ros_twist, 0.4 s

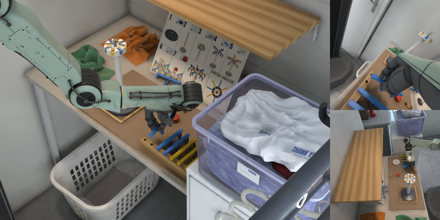R 514 -8 115, -2 9 -100, -44 89 9, 6, tips 19 41 149, 31 66 150, 9 67 150, -13 49 73. Camera 22 -1264 1437, 28 68 -68, 91 -41 -3

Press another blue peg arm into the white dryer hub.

twist: {linear: {x: 0.006, y: 0.090, z: 0.156}, angular: {x: 0.05, y: -0.18, z: -0.36}}
gripper: {position: 0.000}
thumb: {thumb_x: 0.000, thumb_y: 0.000, thumb_z: 0.000}
index: {index_x: 0.000, index_y: 0.000, index_z: 0.000}
middle: {middle_x: 0.000, middle_y: 0.000, middle_z: 0.000}
ring: {ring_x: 0.000, ring_y: 0.003, ring_z: -0.008}
